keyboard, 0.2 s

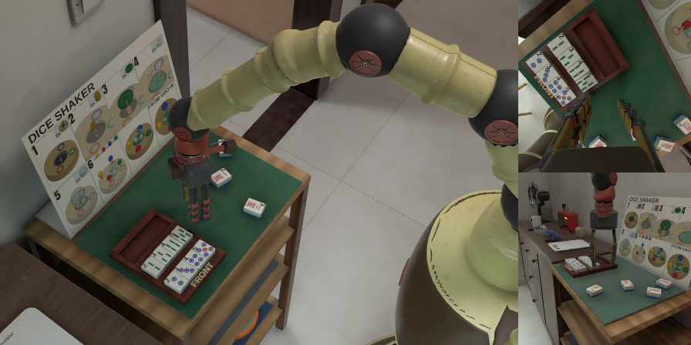R -85 1321 920, 0 100 0, -41 0 91, 54. Camera 1396, 3 79 61, 100 -4 0

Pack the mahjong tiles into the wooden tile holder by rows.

> d13 w28 e18
